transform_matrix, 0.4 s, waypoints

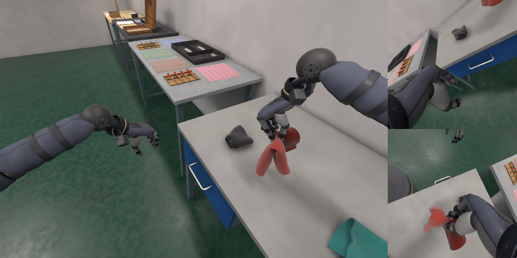R 502 -248 1022, -24 -34 -91, 52 75 -41, 4, tips 15 29 125, 22 49 125, 3 48 126, -13 47 121, -28 49 110. L 557 175 907, 0 -1 -100, -67 74 -1, 42, tips 15 -18 124, 21 -75 126, 4 -75 126, -13 -76 122, -27 -78 109. Base. Head 0 42. Camera 134 0 1388, 74 0 -67, 0 -100 0
right matrix: -0.820 0.521 -0.235 0.502 0.572 0.748 -0.336 -0.248 0.001 -0.410 -0.912 1.022; gripper: 0.004; thumb: 0.015 0.029 0.125; index: 0.022 0.049 0.125; middle: 0.003 0.048 0.126; ring: -0.013 0.047 0.121; little: -0.028 0.049 0.110
left matrix: -0.744 -0.668 0.003 0.557 -0.668 0.744 -0.006 0.175 0.002 -0.006 -1.000 0.907; gripper: 0.042; thumb: 0.015 -0.018 0.124; index: 0.021 -0.075 0.126; middle: 0.004 -0.075 0.126; ring: -0.013 -0.076 0.122; little: -0.027 -0.078 0.109
base: 0.000 0.000 0.000
head: -0.001 0.731

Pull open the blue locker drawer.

right matrix: -0.820 0.522 -0.236 0.502 0.572 0.747 -0.338 -0.247 0.000 -0.412 -0.911 1.023; gripper: 0.000; thumb: 0.017 0.052 0.118; index: 0.020 0.038 0.121; middle: 0.004 0.042 0.123; little: -0.028 0.050 0.109
left matrix: -0.744 -0.668 0.004 0.557 -0.668 0.744 -0.007 0.177 0.002 -0.008 -1.000 0.907; ring: -0.013 -0.075 0.122
base: 0.008 0.000 -0.085
